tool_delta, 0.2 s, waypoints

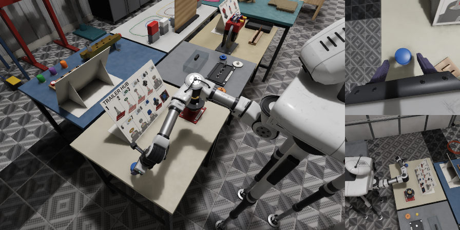R -173 887 420, -47 87 18, 36 0 93, 74. Base. Camera 944, 0 77 64, 100 0 0

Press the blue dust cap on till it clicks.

R500500537500500501500 B500500500
